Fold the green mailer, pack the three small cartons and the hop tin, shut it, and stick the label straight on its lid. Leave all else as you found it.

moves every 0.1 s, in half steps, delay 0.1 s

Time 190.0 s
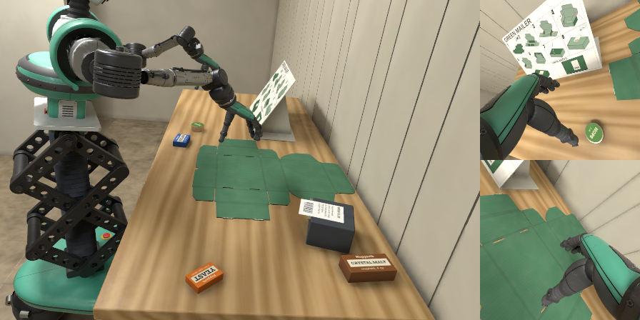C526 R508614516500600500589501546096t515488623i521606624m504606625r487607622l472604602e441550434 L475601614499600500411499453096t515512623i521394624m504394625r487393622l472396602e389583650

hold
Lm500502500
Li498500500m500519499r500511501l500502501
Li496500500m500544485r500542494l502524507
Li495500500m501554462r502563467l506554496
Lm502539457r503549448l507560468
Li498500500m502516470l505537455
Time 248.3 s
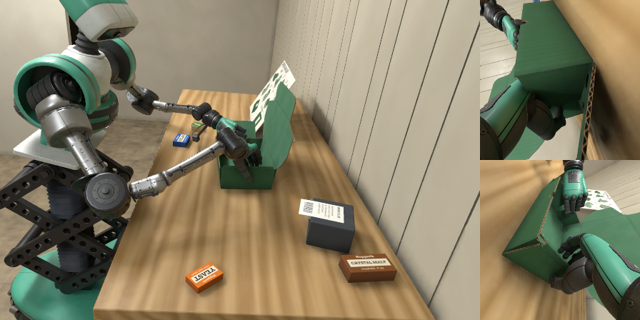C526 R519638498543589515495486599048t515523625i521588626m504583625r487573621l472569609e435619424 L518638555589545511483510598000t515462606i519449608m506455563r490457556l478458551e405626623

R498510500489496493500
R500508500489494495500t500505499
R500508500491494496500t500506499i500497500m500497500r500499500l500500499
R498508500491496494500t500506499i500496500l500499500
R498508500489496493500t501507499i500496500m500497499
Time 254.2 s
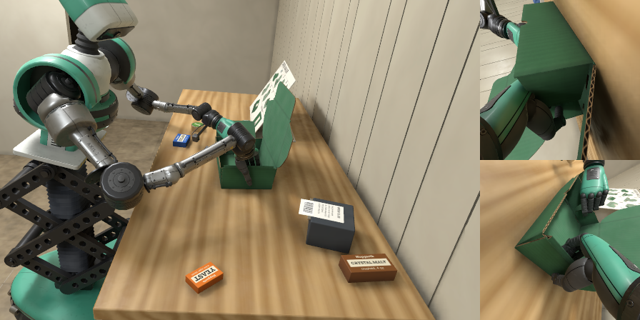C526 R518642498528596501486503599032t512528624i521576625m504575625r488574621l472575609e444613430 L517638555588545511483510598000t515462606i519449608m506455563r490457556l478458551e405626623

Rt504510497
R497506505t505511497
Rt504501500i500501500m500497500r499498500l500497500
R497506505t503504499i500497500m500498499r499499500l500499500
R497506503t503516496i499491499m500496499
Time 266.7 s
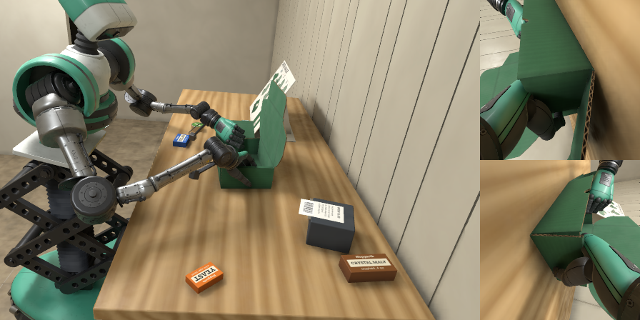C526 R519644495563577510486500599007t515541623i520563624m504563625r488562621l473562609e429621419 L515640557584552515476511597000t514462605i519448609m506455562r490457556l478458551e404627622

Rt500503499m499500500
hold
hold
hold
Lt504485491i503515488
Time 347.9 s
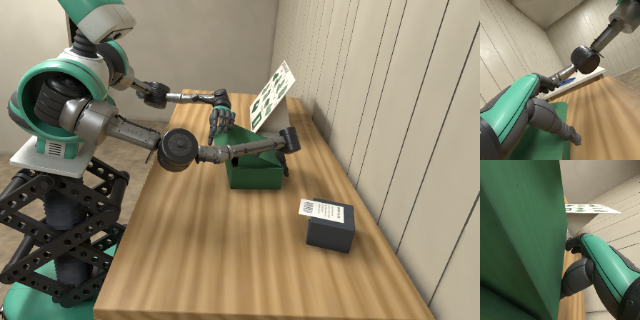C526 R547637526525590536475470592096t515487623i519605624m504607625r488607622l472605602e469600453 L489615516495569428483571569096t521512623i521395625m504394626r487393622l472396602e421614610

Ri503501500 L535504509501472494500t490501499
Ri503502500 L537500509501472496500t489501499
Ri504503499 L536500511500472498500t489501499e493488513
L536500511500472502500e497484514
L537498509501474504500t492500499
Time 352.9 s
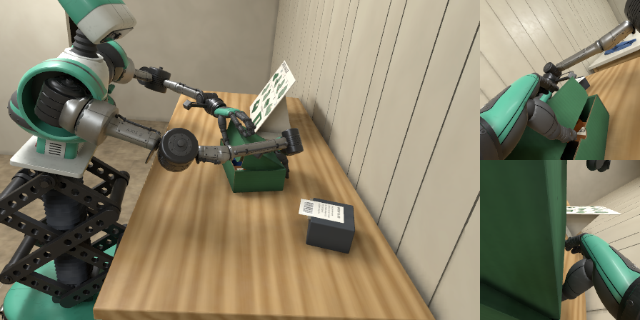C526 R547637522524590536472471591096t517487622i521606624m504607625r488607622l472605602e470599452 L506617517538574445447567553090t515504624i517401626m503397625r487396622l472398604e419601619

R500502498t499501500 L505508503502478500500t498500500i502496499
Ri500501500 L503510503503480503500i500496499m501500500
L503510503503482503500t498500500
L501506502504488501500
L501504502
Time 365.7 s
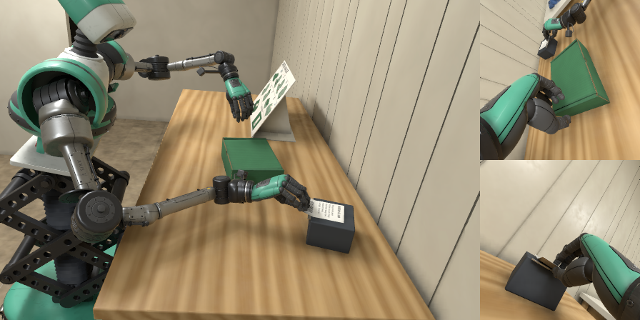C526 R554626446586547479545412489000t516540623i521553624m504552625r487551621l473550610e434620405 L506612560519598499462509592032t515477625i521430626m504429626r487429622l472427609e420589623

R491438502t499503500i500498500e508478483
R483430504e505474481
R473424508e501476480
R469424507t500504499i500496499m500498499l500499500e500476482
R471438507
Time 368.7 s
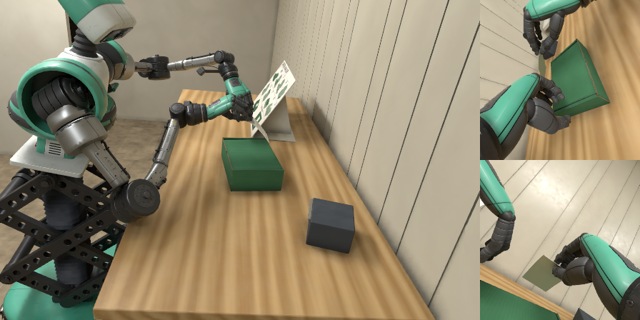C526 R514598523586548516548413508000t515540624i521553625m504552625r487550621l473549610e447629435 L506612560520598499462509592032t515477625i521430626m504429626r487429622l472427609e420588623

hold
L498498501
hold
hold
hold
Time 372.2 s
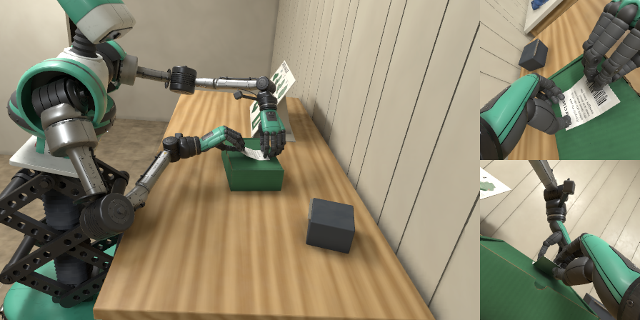C526 R510623516585549521546413516000t515539624i521553625m504552626r487551621l473550609e435631420 L531627521500600500475500597032t515477624i521430625m504430625r487429622l472427609e453588579

R492498498t500497500i500504500m500503500r500503500l500503500 L500510502
R488498497t500492500i500508500m500509500r500508500l499510500 Li501499500
R488498499t500490499i500508500m500510500r500508500l500512500 L500508502t500499500
R490498500t500492499r500509500 L500496502
Rt500495499l500507500 L496482501i500499500
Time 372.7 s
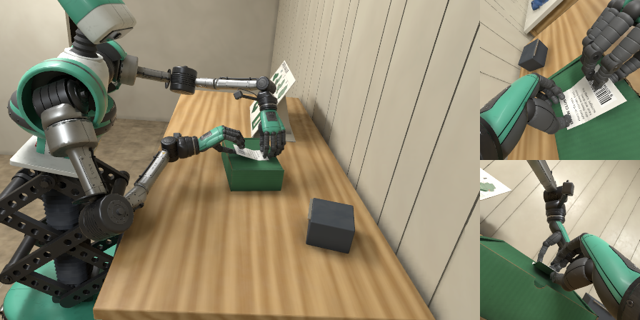C526 R508622516585549521546413516022t515527624i521563625m504563625r487561621l473563609e434631419 L531627521500600500475500597031t516476624i522430625m504430625r487429622l472427609e453588579

L484478498
Rt499499499 L470486495i499500500
Rt499501500 L464494495
L467498494
R498500500t500502500 L478506497
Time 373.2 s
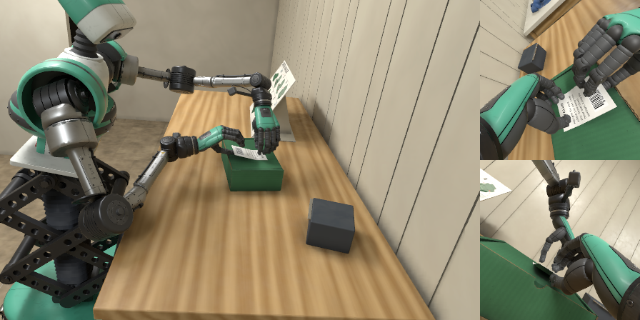C526 R508622516585549521546413516024t515525624i521564625m504564626r487564621l472566610e434631419 L525624520500600500475500597032t515476624i521429625m504430625r487429622l472427609e452589584

Rt500502500 L492518498e496504507
Rt500502500 L500522500
Rt500502500 L500520500
R498500500t500502500 L498514501
R494500499
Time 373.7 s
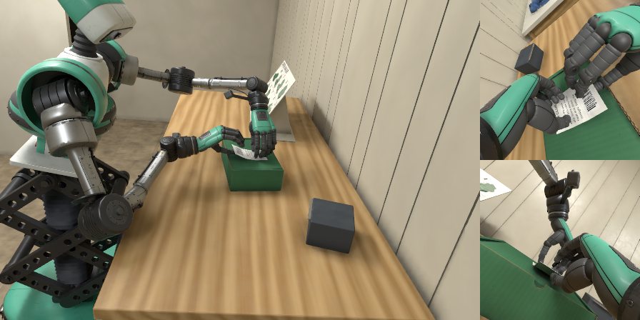C526 R508622516585549521546413516022t515527624i521564625m504564626r487564621l472566610e434631419 L523627519500600500475500597032t515477624i521430625m504430625r487429622l472427609e450590586

R483500496e498498491
R470498495e495498488 Lt500501500
R461496492t499502500 Li501500500
R454492493500502502500
R463482491500510518500t500501500 L501510502t497501500
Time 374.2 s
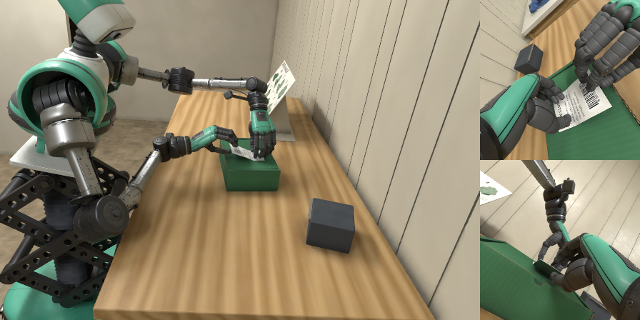C526 R500622514585549521546413516020t515530624i521564625m504564626r487564621l472566610e431631417 L523627519500600500475500597031t517476624i521430625m504430625r487429622l472427609e450591587

R479472495502516532500
R490480500500512525500 Lt497501500
R496494501500504510500 Lt496502500
hold
R502500499 Li499500501m500499501
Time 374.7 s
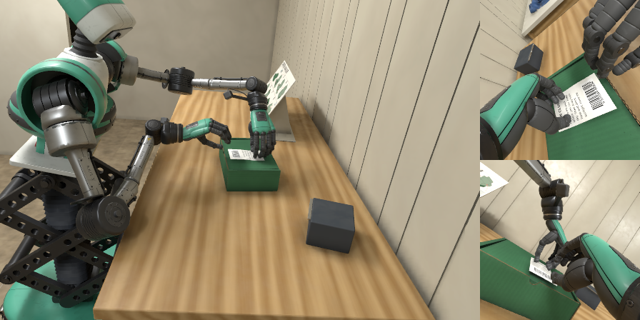C526 R496619513577562515561421511019t515530624i521564625m504564626r487564621l472566610e431634422 L523627519500600500475500597031t516476624i522430625m504430625r487429622l472427609e450591587

R503500497500502500500t500497500i500503500m500503500r500503500l500503500 L501508502i499500501
R510496478495510503500t500491500i500509500m500508500r500509500l500509500 L494494500500502500500t497501501m500498501
R515492454492518506500t500486500i500514500m500513500r500511501l500513500e506492493 L484482496502504500500t499500500
R519490441492522508500t500483500i500516500m500514500r500512501l500515500e508490492 L461478490t502499500
R519490439490524508500i500512500m500512500r500512500l501509500e507492496 L445488488500502500500m500501500
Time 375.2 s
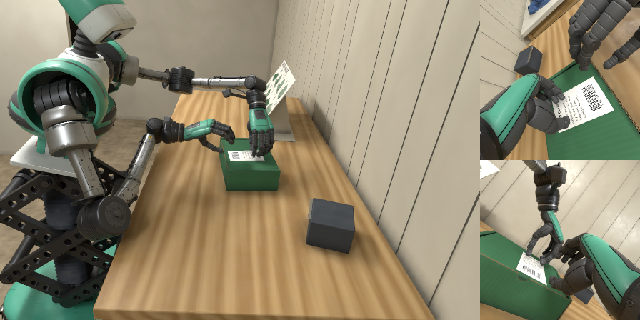C526 R499618505576565504565424508047t515516624i521578625m504577626r487576622l472580610e432633421 L519624518500600500477500597033t513477624i521430626m504429626r487429622l472427609e449590589

R517490440489526510500l500506499e506496500 L458514496i500500499
R521490441491522510500e507492496 L482532500m500501499
R535490443493506513500r500502500 L496528499
R549486444495492513500l500501500 L500508498
R553482443496484516500 L500494498
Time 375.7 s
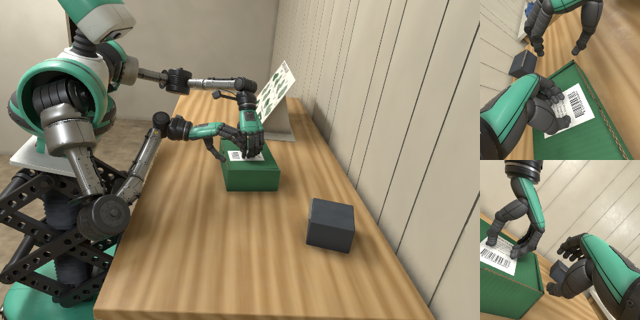C526 R505615490569571491572431505060t515509624i521584625m504584626r487585622l472586609e433631417 L513627517500600500477500597032t515477624i521430625m504430625r487429622l472427609e447593593

R553482445496480516500 L494480499
R553480445498480516500 L474476496
R553480445498482516500e499432438 L454488495
R551480445498482516500 L462514495
R548480448499482514500 L484532498
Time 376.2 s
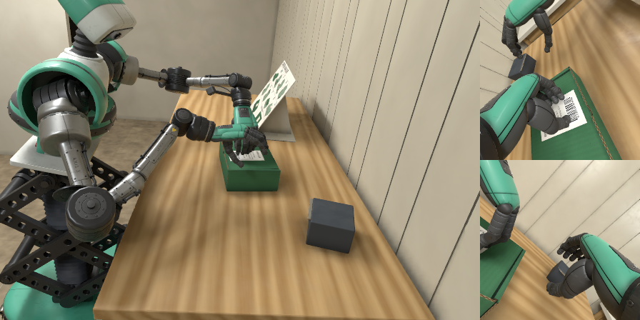C526 R521611474557582500580444521060t515509624i521584625m504584626r487585622l473587609e433612398 L507625516501600500477500597032t515477624i521430625m504430625r487429622l472427609e445593596

R532488469500488508500 L498528500
R513496489 L502512500
hold
hold
hold
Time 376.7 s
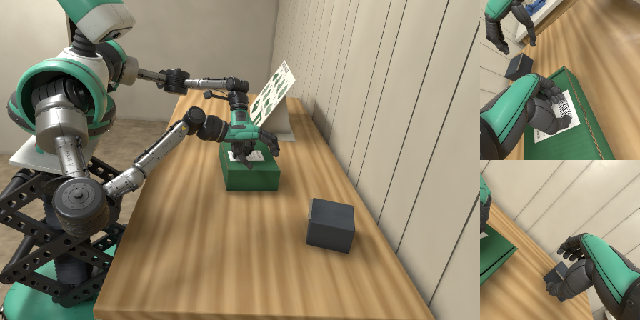C526 R525609470554584503581447525060t515509624i521584625m504584626r487585622l473587609e433608395 L506628516500600500477500597032t515477624i521430625m504430625r487429622l472427609e444594596

Lt499499500
Li501500501m500499501
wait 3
L500484502t499501500i501496500m500496500r500497500l500498500
L499458506t499508500i501489500m500489500r500492500l500492500e505476505
L496444524499492496500t500514500i500485500m500485500r500489500l500488500
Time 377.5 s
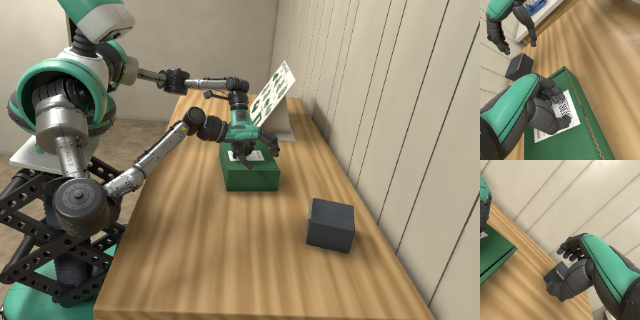C526 R525609470554584503581447525060t515509624i521584625m504584626r487585622l473587609e433608395 L506625516500600500477500597035t515478624i522428626m504427625r487427622l472426609e445592597

L492448549499484489500i499490500m500490500r500489500l501492500
L488456575498478485500l501496500
L486462591496476483500l500497500
R500500500 L486468598496474483500
L487468596498472483500e423484571
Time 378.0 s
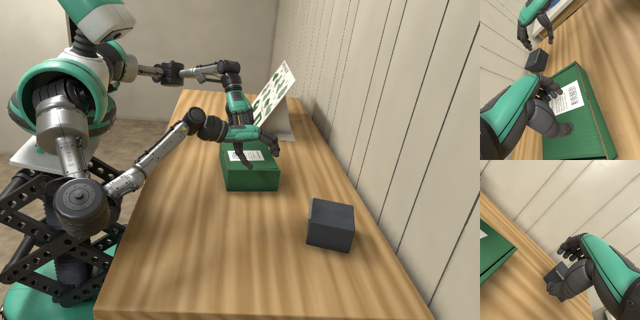C526 R525609470554584503581447525060t515509624i521584625m504584626r487585622l473587609e433608395 L504613534512599499461506592060t515491624i521416626m504415625r487415622l473413609e431590614

L485468595498472483500
L485468587498474483500
L490484555498484491500
L497494520
L502500500500500500500
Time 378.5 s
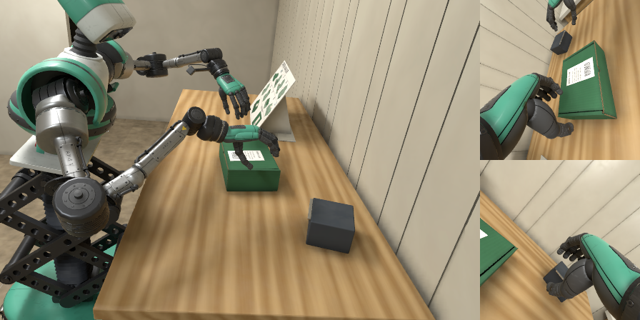C526 R525609470554584503581447525060t515509624i521584625m504584626r487585622l473587609e433608395 L502607554525597500444514582061t515491624i521416626m504415625r487415622l472413609e416586625

hold
hold
hold
hold
hold
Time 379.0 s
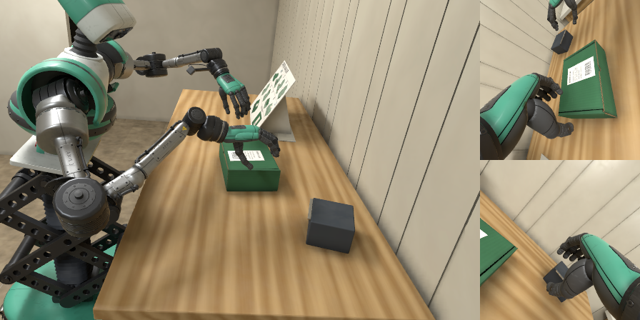C526 R525609470554584503581447525060t515509624i521584625m504584626r487585622l473587609e433608395 L502607553525597500444514582061t515491624i521416626m504415625r487415622l472413609e416586625

hold
R500500500
hold
hold
hold
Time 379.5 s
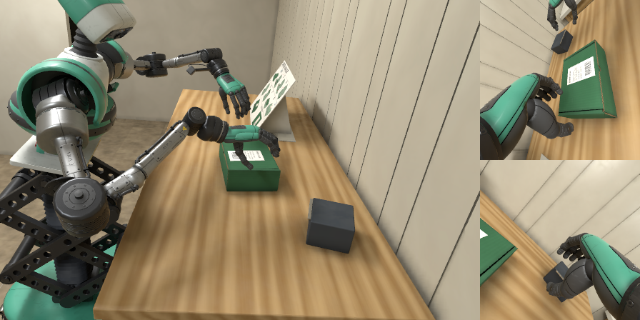C526 R525609470554584503581447525060t515509624i521584625m504584626r487585622l473587609e433608395 L502607553525597500444514582061t515491624i521416626m504415625r487415622l472413609e416586625

hold
hold
hold
hold
hold
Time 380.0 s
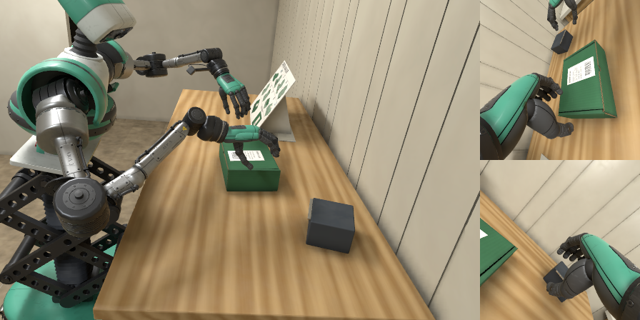C526 R525609470554584503581447525060t515509624i521584625m504584626r487585622l473587609e433608395 L502607553525597500444514582061t515491624i521416626m504415625r487415622l472413609e416586625

done
